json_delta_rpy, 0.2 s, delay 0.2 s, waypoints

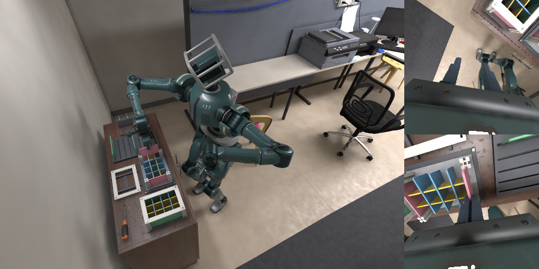R 416 -149 953, 0 0 -100, -34 -94 0, 3. L 349 330 1078, 0 0 -100, 0 -100 0, 44. Base. Camera 741 727 1975, -46 -52 -72, -75 67 -1

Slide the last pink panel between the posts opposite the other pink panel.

{"right": {"position": {"x": -0.4, "y": 0.2, "z": -18.6}, "rotation": {"roll": 0.0, "pitch": 0.0, "yaw": 0.2}, "grip": 0.00}, "left": {"position": {"x": 0.3, "y": -0.9, "z": 0.6}}, "base": {"forward": 0.2, "left": 0.7, "turn_left": 0.0}}
